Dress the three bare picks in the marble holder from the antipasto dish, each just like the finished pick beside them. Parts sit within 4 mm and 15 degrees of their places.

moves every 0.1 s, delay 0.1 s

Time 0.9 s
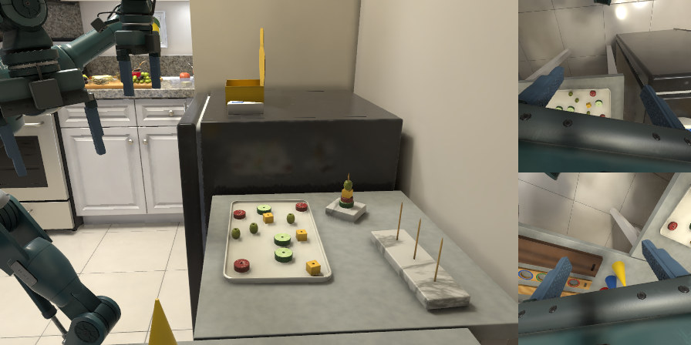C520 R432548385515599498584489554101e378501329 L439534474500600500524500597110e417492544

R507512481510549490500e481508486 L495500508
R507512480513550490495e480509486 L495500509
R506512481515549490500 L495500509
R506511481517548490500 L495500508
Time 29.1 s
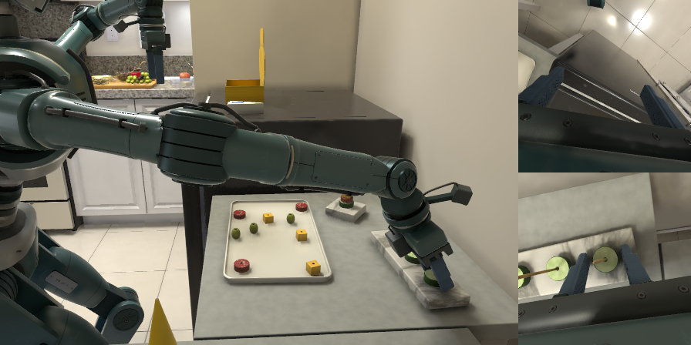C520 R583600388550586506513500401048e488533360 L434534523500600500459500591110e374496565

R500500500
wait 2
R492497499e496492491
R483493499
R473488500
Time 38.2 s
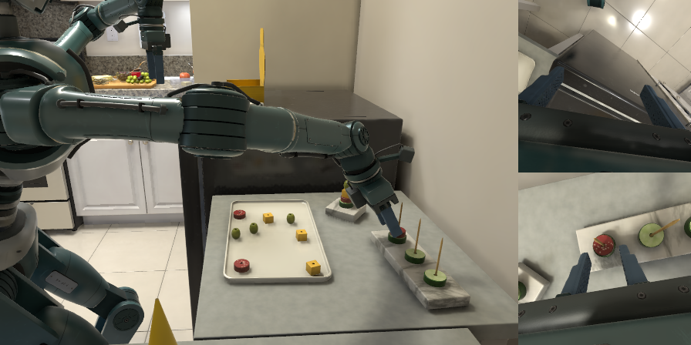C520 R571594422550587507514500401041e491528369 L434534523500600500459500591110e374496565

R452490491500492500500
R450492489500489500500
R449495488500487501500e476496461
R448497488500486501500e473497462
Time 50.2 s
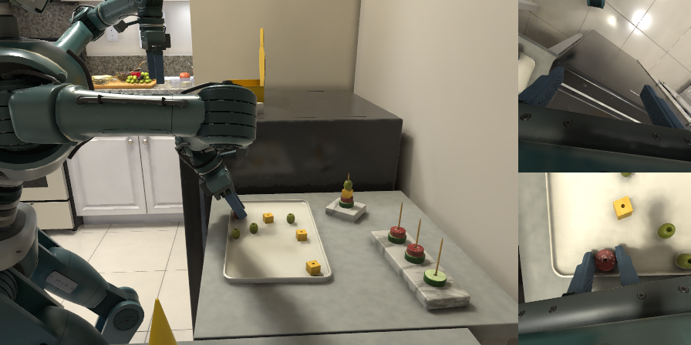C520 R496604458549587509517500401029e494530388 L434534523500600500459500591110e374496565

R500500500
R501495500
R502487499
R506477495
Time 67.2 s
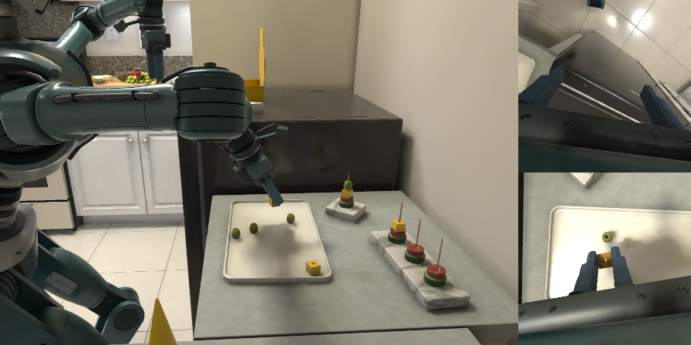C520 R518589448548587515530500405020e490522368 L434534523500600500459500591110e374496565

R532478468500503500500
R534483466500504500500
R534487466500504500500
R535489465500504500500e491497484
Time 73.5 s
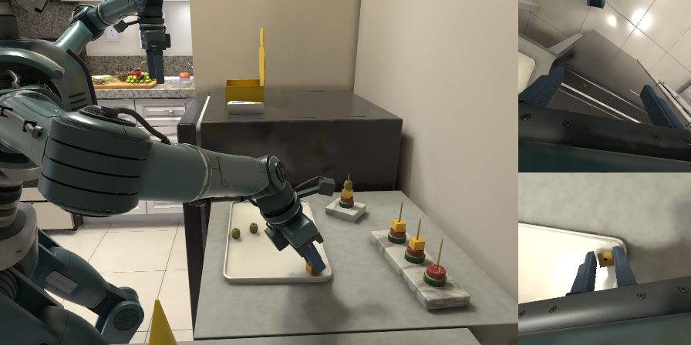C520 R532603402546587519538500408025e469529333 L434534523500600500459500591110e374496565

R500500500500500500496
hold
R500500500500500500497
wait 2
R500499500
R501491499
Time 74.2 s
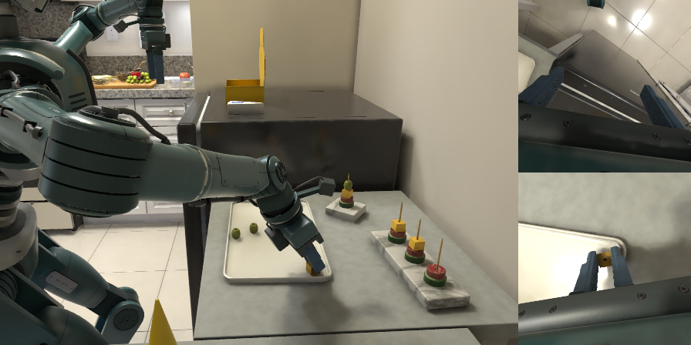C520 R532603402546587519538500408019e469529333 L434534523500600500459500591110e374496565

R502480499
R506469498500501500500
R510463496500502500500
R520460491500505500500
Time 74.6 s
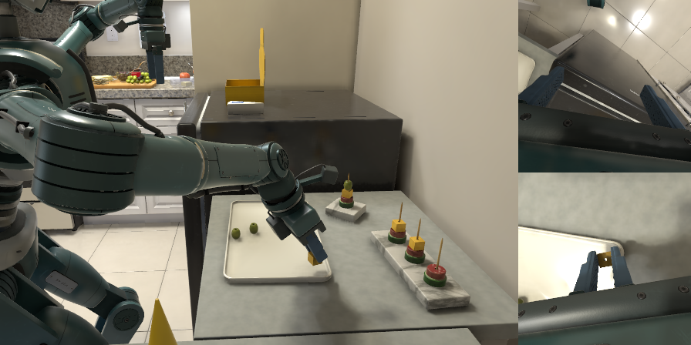C520 R533595401546587519538500407019e467528332 L434534523500600500459500591110e374496565

R528460485500507500500
R536466481500508500500e507489507
R542473479500509500500
R546482479500509500500
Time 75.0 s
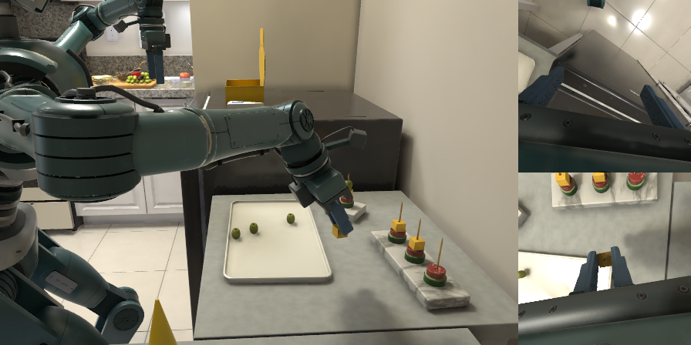C520 R544579396548587515529500404019e468525333 L434534523500600500459500591110e374496565

R547489480500509500500
R545495484500508499500
R541498489500506499500
R532500494499504499500
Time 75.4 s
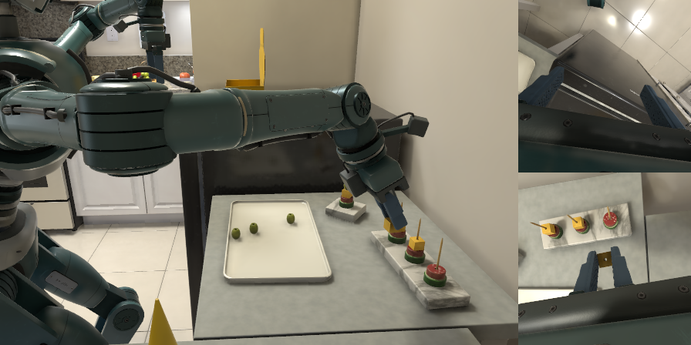C520 R564573388549587509517501401019e476522341 L434534523500600500459500591110e374496565

R523501499
R512501501500501500500
hold
R500501499
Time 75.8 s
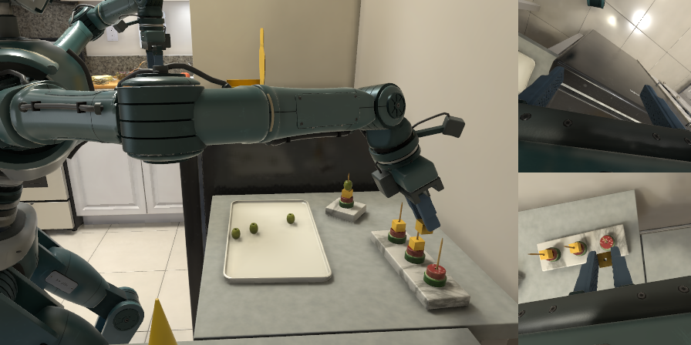C520 R574573387549587507513500401019e481522348 L434534523500600500459500591110e374496565

R500501500500500499500
hold
hold
R509500501
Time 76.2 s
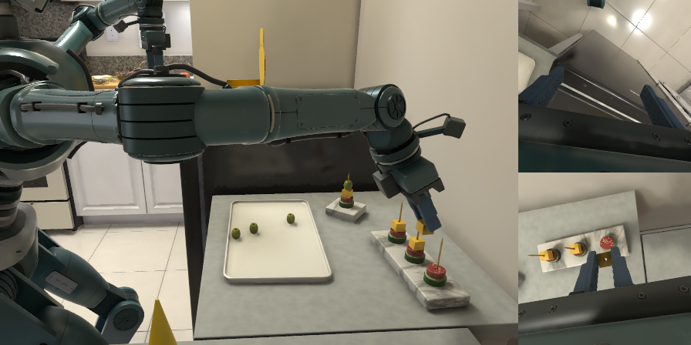C520 R574573387550586507513500401019e481522348 L434534523500600500459500591110e374496565

R518501502
R519502504
R516502503
R510503501
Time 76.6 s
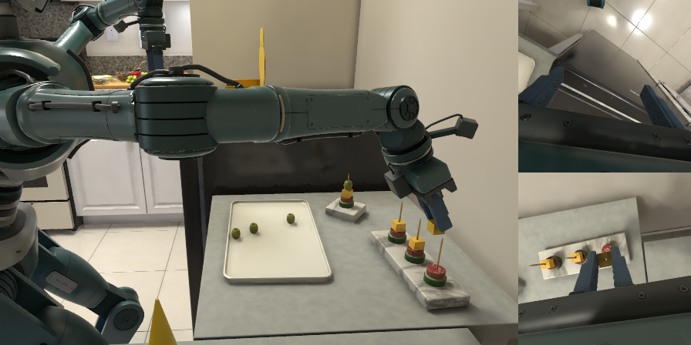C520 R580574388550587507513500401019e485523353 L434535523500600500459500591110e374496565

R505505500
R502509500
R501513500
R500520500
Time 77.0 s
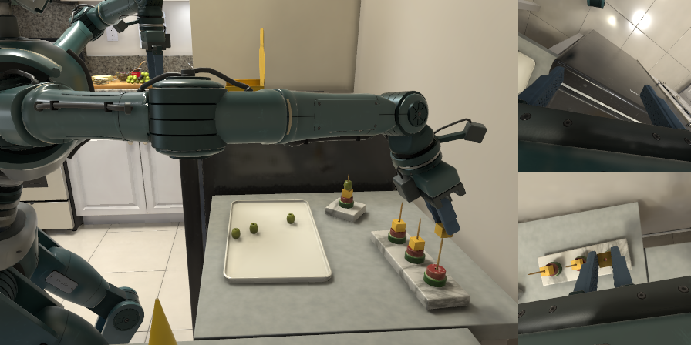C520 R583576388550586507513500401019e486524357 L434534523500600500459500591110e374496565

R500526500e501506502
R499529500
R500526500
R500519500
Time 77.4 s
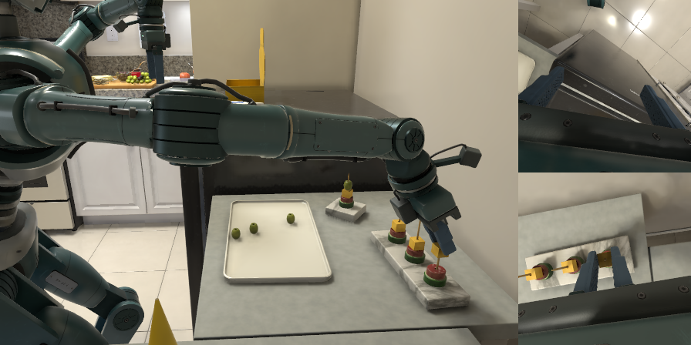C520 R583586388550586507513500401019e487527357 L434534523500600500459500591110e374496565

R500511500500500500512
R500505500
hold
hold
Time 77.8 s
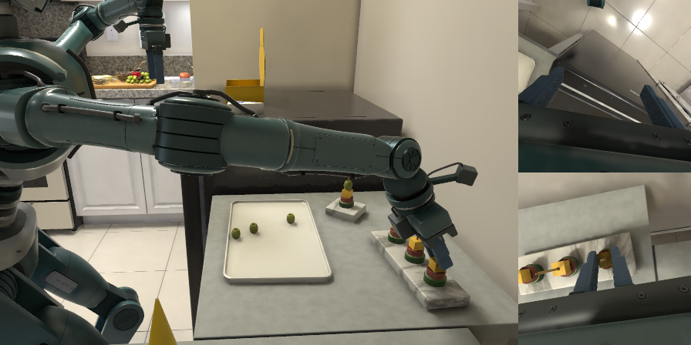C520 R583592388550586507513500401019e487529358 L434534523500600500459500591110e374496565

hold
hold
hold
hold
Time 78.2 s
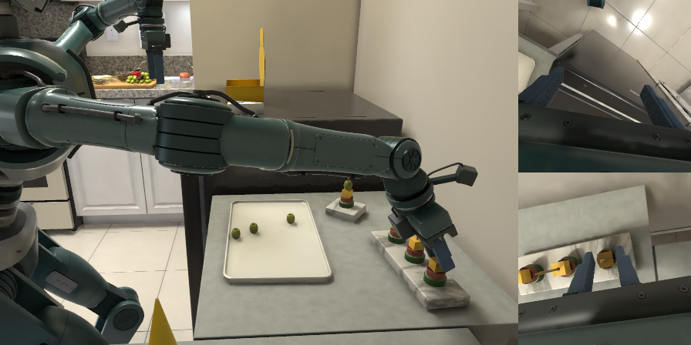C520 R583592388550587507513500401031e487530358 L434534523500600500459500591110e374496565

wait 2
R492497499
R482493499
R472489499
R466487503
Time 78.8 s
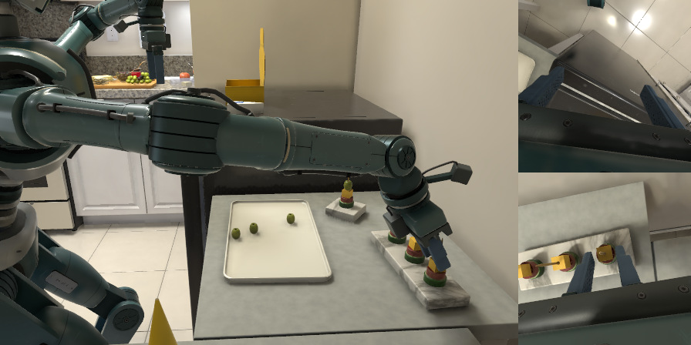C520 R580591388550586507513500401031e485528354 L434534523500600500459500591110e374496565

R462489514500499501500
R461491526500498501500
R463495534500497501500
R467498539
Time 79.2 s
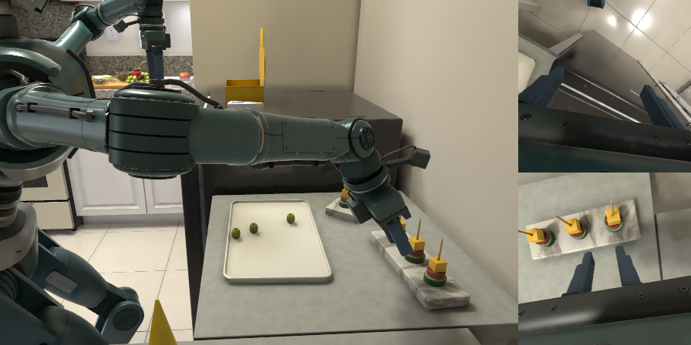C520 R564586393550587507515500401031e479525344 L434534523500600500459500591110e374496565

R470501542500497500500e504495506
R471502544500497500500e509494513
R472502543500497501500
R473503544500497501500
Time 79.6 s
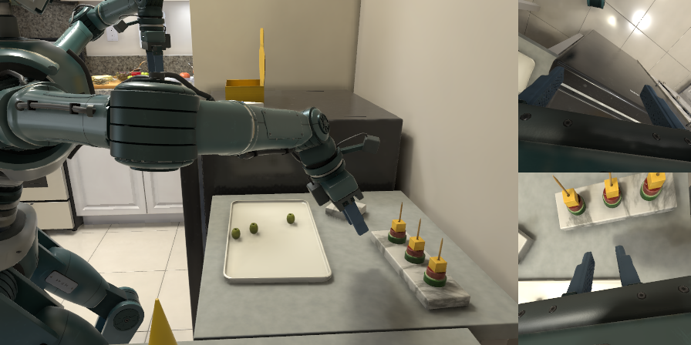C520 R550586410550586509518500402031e480523346 L434535523500600500459500591110e374496565

R474505544500496500500
R474506545500496500500
R474507544500497501500e514498527
R474508543500498501500e514498530
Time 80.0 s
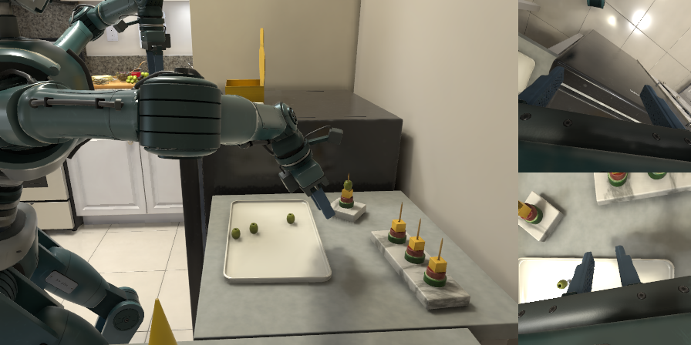C520 R539587429549586512523500403031e485523355 L434534523500600500459500591110e374496565

R477508540500498500500e513501531
R480509535500498500500e511504529
R484509527e508504524
R489508519500499500500e505503517
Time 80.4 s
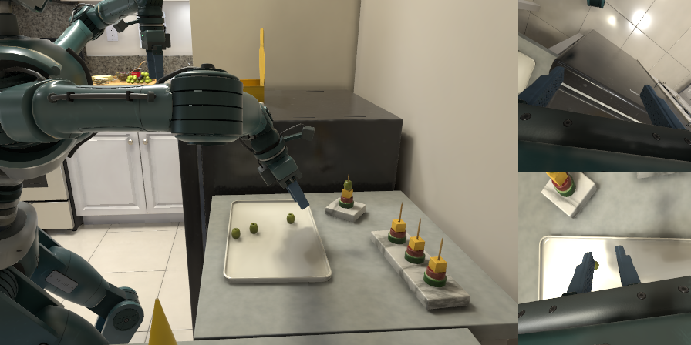C520 R529591445548587513526500403031e490523368 L434534523500600500459500591110e374495565

R494504510
R498501504
hold
hold
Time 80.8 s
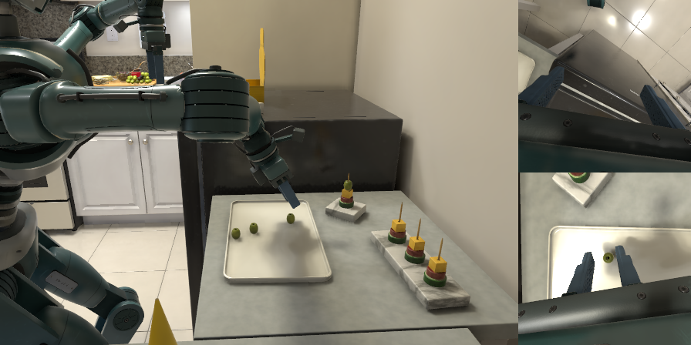C520 R526593451548587513527499404031e492524372 L434534523500600500459500591110e374496565

R501508499500500500497
R502517498500500500496
R501521498
R500520500501500500497
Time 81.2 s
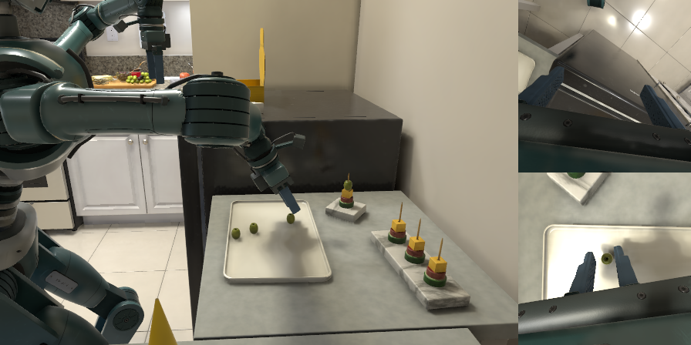C520 R526598450548587513527499404027e492526373 L434534523500600500459500591110e374496565

R500516500
R500510500
R500505500
hold
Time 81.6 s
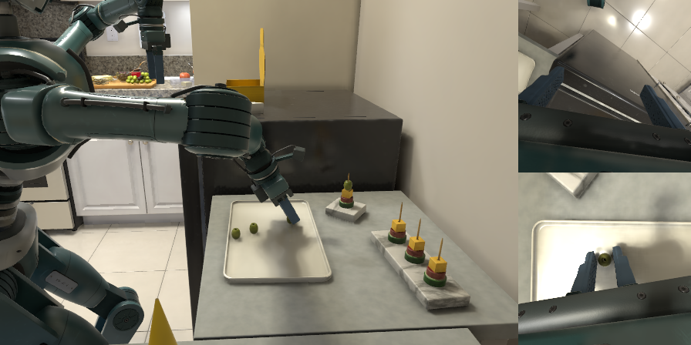C520 R526603450548587514527500404024e492530373 L434534523500600500459500591110e374496565

hold
R500500500500500500497
R500500500500500500496
hold
R500500500500500500497
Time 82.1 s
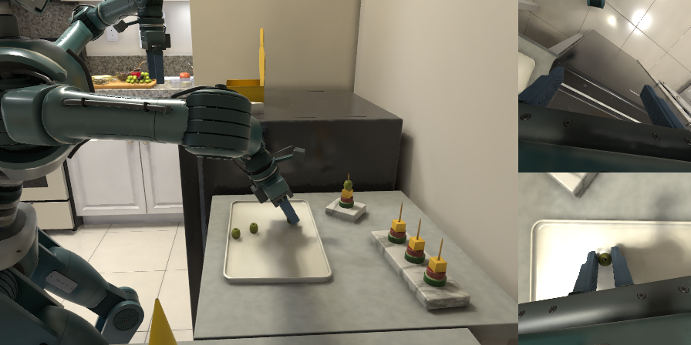C520 R526604450548587514527500404020e492530373 L434534523500600500459500591110e374496565

hold
hold
R500498500
R500491500
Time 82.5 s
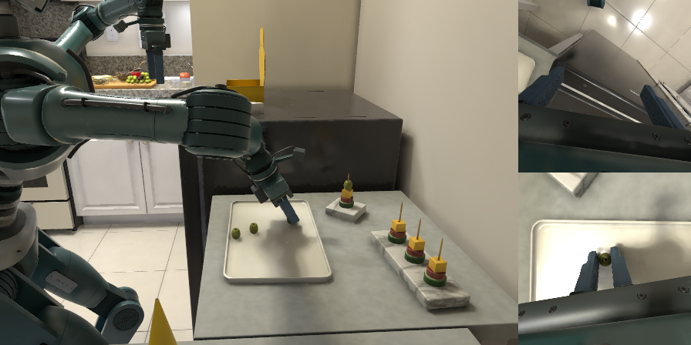C520 R526604450548587514527500404018e492530373 L434534523500600500459500591110e374496565

R502482499
R505472497e498484494
R510465492500501500500e497481492
R517463486500502500500e495482487
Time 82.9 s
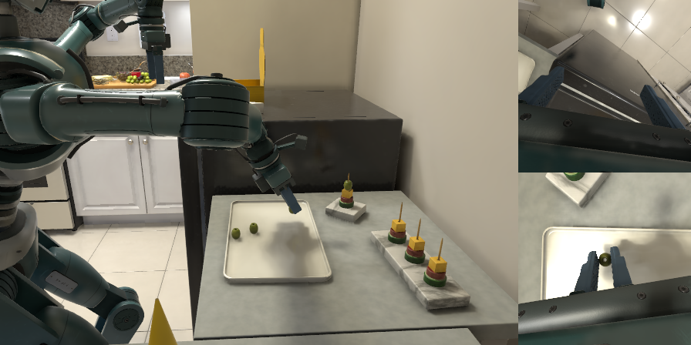C520 R527595449548586514527500404018e492526372 L434535523500600500459500591110e374496565

R523464480500503500500
R528469474499503500500
R533474470500504500500
R535482469500504500500
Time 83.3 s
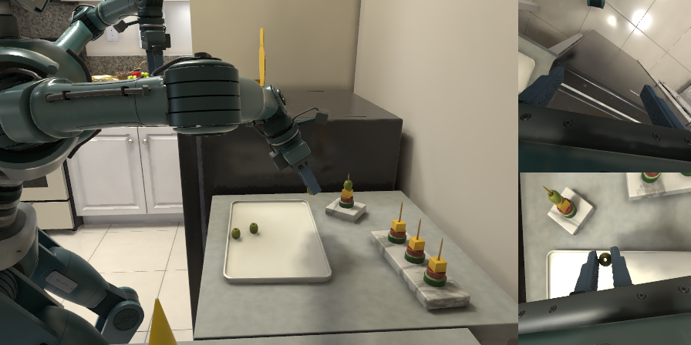C520 R538580440549587511523500403018e489520365 L434534523500600500459500591110e374496565

R537487469500504500500
R539490469500504500500
R540493471500504500500e500499500
R538497477500503500500e502499505
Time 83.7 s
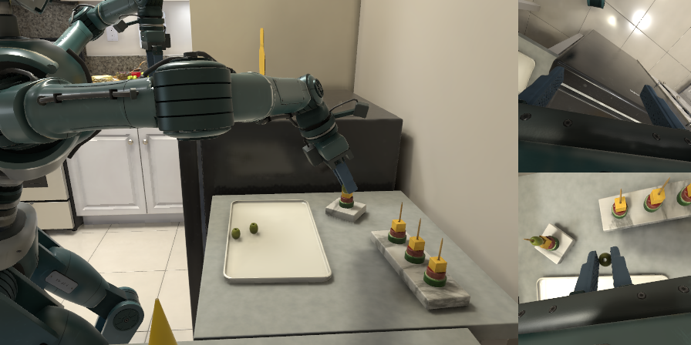C520 R554575427549587509517500401018e487519360 L434534523500600500459500591110e374496565

R535499485500502499500
R529501491
R521501497500501499500
R511501500
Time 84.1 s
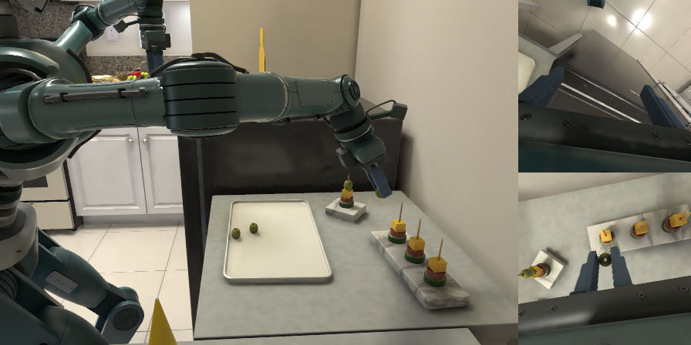C520 R568575421549587507514500401018e489520364 L434534523500600500459500591110e374496565

hold
hold
hold
R509500501
R518501502
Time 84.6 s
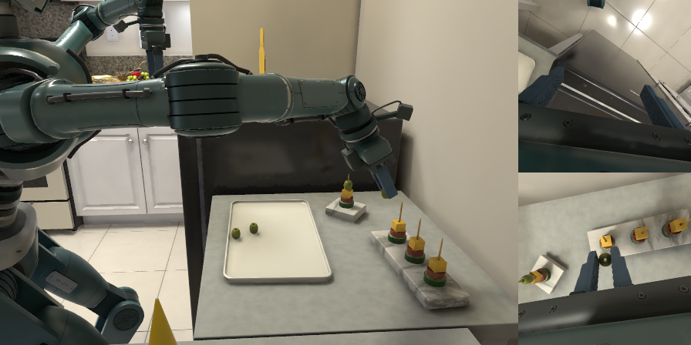C520 R570575422550587507514500401018e489520365 L434534523500600500459500591110e374496565

R520502502
R517502502500501500500
R511502501
R505504501
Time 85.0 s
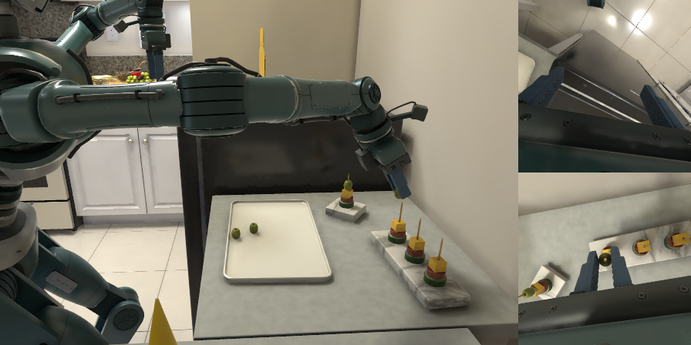C520 R577575422550587507513500401018e492522372 L434534523500600500459500591110e374496565

R502506500
R500509500
R500515500
R500520500
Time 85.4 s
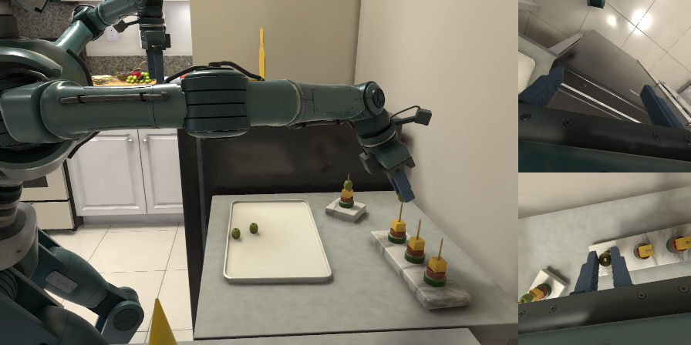C520 R578578423550587507513500401018e492523374 L434534523500600500459500591110e374496565

R500521500
R500518500
R499514499
R500509500500500500513
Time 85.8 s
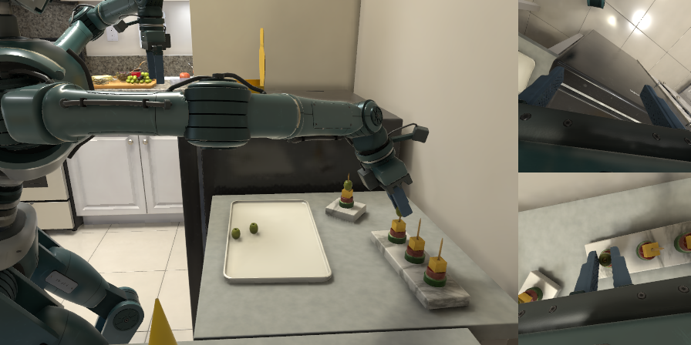C520 R578586423550587507513500401018e492527374 L434534523500600500459500591110e374496565

hold
hold
hold
hold
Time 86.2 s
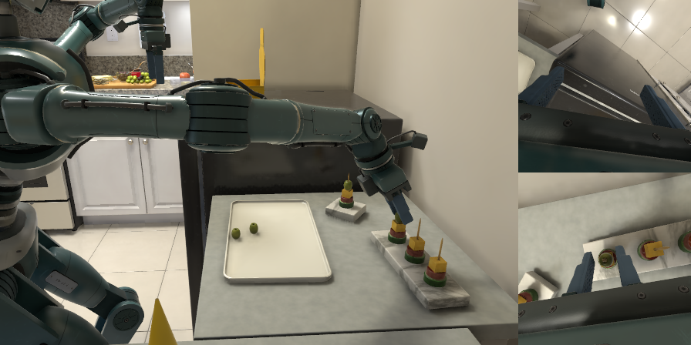C520 R578588423550587507513500401031e492528375 L434534523500600500459500591110e374496565

hold
R492497499
R483493498
R473490497
R466488498
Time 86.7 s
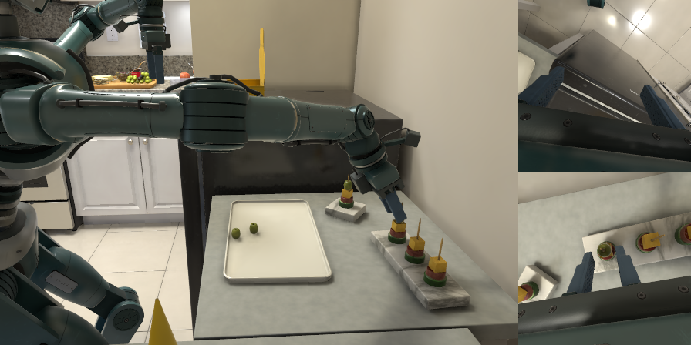C520 R574586422550586507513500401031e492527371 L434534523500600500459500591110e374496565

R458489501499499501500e489487473
R454491505499497501500e489488476
R451495509500497501500e489492478
R451499512500497501500
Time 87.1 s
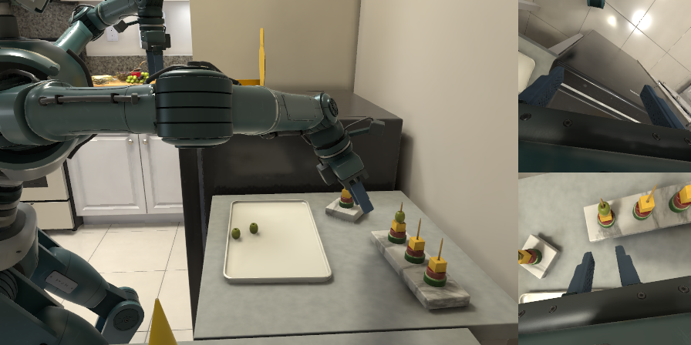C520 R556582423549587507515500401031e487522360 L434535523500600500459500591110e374496565

R452501514500497500500
R452503515500496500500
R452506516500496501500
R452508516500496501500
